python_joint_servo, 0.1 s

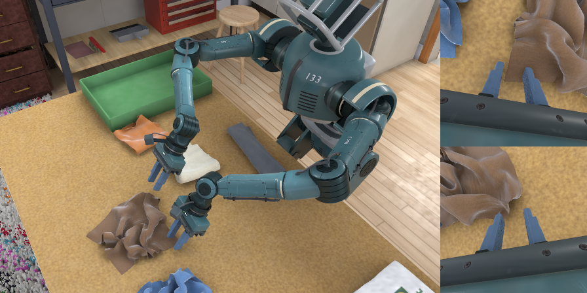R joints 93 17 -104 84 -121 64 79, 610 -34 51, 58 3 -81, -1 -100 -5, 32. L joints 95 30 -113 81 -110 50 64, 639 161 17, 53 -5 -85, 0 -100 6, 32. Torso joints 279. Base. Camera 871 787 999, -37 -62 -69, -86 51 1
right.servo_j([1.622, 0.293, -1.817, 1.459, -2.107, 1.116, 1.387])
right.gripper.move(0.032)
left.servo_j([1.654, 0.530, -1.968, 1.410, -1.928, 0.869, 1.113])
left.gripper.move(0.032)
torso.move(0.279)
base.move(0.000, 0.000, 0.000)

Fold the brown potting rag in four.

right.servo_j([1.622, 0.292, -1.816, 1.457, -2.106, 1.116, 1.386])
left.servo_j([1.651, 0.532, -1.965, 1.410, -1.927, 0.862, 1.113])
left.gripper.move(0.029)
